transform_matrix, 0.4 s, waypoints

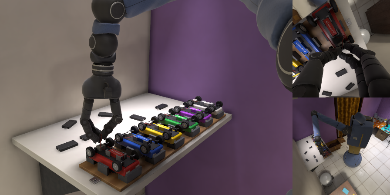R 464 -572 897, 5 7 -100, 96 28 7, 0, tips 0 -9 176, 15 16 180, -15 3 175. Base. Camera 356 109 1231, -4 -95 -31, -100 3 3
matrix: -0.282 0.958 0.048 0.464 0.958 0.278 0.073 -0.572 0.056 0.066 -0.996 0.897; gripper: 0.000; thumb: 0.000 -0.009 0.176; index: 0.015 0.016 0.180; middle: -0.015 0.003 0.175
base: 0.000 0.000 0.000

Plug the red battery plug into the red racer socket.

matrix: -0.282 0.958 0.048 0.445 0.958 0.278 0.073 -0.555 0.057 0.066 -0.996 0.889; thumb: 0.000 -0.002 0.173; index: 0.015 0.003 0.175; middle: -0.015 0.004 0.176
